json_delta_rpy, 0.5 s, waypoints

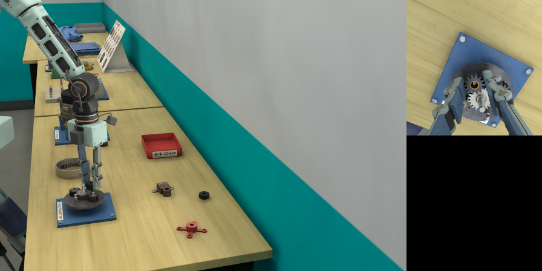R 445 -72 862, 0 0 -100, 90 -43 0, 30. Base. Camera 921 -1327 1486, -11 93 -35, 99 12 1

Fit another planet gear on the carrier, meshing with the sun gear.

{"arm": {"position": {"x": -0.2, "y": 0.1, "z": -15.4}, "grip": 0.12}}
